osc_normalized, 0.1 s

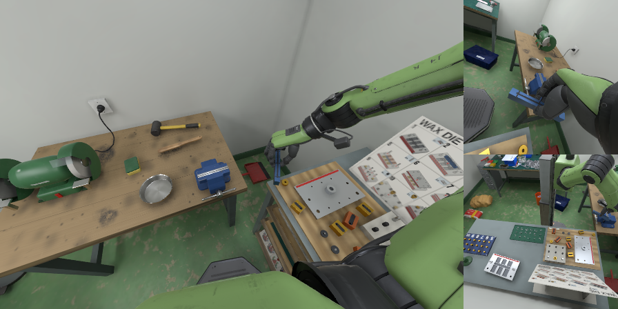R 403 -206 200, -10 4 -99, 39 92 0, 11, tips 16 33 124, 24 59 126, 7 60 125, -10 43 56. Base. Camera 127 -12 603, 63 -10 -77, -15 -99 0

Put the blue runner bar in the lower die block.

[0.000, 0.000, 0.000, 0.000, 0.000, 0.000, 1.00, 0.000, 0.000, 0.000, 0.000, 0.000, 0.000, 0.000, 0.000, 0.000, 0.000, 0.000, 0.000, -0.001, 0.000, 0.003]
